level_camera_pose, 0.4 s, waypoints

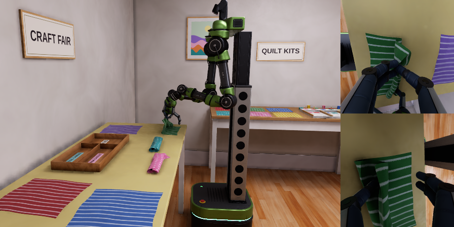R 29 492 2205, 31 95 -2, 93 -30 -19, 81, tips 0 -50 146, 12 48 147, -12 48 147. L -20 407 2058, -21 98 1, -96 -21 17, 0, tips 0 6 146, 12 -6 147, -12 -6 147. Base. Camera 1326, 0 18 98, 100 -1 0
R507623801531595498593470481081t500500500i500500500m500500500 L495602764479598501404479517000t500500500i500500500m500500500 B500500500

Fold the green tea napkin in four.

R516619803521598498596479481080t500501500 L496603764479598501404479517001t500483491i500514493m500512494
